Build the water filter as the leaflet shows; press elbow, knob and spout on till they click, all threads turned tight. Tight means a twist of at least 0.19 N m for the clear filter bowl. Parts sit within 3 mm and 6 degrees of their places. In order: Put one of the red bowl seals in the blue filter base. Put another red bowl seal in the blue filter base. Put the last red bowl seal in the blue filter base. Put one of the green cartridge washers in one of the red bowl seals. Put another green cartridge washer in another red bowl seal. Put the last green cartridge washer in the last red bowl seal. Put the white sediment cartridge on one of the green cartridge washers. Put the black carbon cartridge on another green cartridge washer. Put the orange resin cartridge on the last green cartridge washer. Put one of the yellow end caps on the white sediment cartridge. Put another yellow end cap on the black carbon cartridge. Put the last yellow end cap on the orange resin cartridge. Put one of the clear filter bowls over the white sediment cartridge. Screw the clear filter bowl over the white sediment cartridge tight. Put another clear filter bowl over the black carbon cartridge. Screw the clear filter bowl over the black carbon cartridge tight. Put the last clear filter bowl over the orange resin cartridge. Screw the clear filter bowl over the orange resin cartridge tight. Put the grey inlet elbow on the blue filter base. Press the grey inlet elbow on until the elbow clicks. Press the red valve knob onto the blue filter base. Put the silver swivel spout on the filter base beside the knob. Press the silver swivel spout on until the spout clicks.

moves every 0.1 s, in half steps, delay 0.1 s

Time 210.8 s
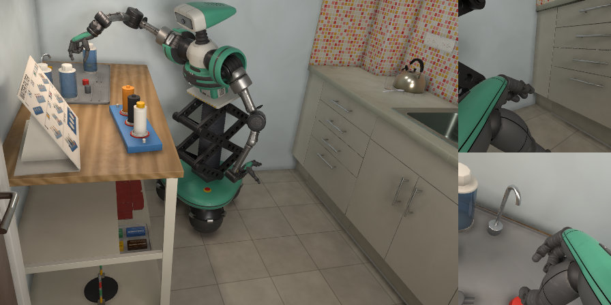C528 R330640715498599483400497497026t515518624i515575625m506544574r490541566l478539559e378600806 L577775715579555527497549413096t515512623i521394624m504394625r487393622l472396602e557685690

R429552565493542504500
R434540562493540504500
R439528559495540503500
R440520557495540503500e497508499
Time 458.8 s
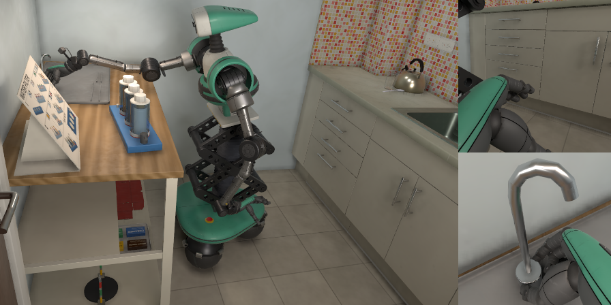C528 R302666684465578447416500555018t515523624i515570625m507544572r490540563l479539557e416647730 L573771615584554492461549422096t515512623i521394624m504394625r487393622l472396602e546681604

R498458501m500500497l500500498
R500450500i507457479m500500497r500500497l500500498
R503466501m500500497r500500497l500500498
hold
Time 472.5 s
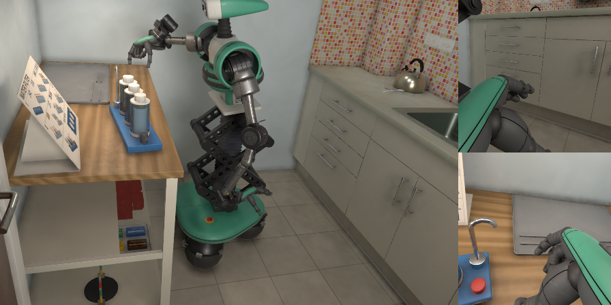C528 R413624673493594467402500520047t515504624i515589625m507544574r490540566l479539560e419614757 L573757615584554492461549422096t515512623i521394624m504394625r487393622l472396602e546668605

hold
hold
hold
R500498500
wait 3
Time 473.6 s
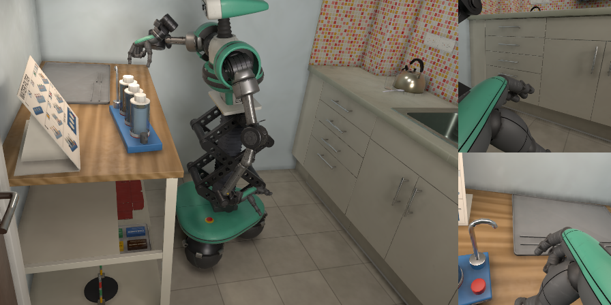C528 R413623673493594467402500520047t515504624i515589625m507544574r490540566l479539560e419614757 L573757615584554492461549422096t515512623i521394624m504394625r487393622l472396602e546668605

hold
hold
hold
hold
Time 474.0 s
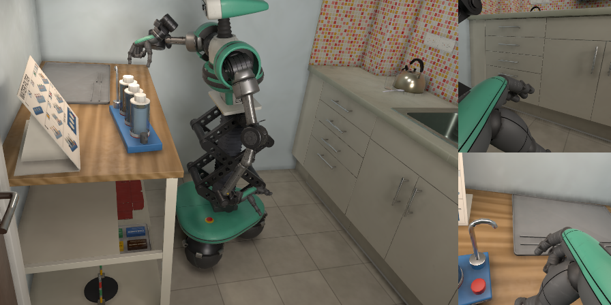C528 R413623673493594467402500520047t515504624i515589625m507544574r490540566l479539560e419614757 L573757615584554492461549422096t515512623i521394624m504394625r487393622l472396602e546668605

done
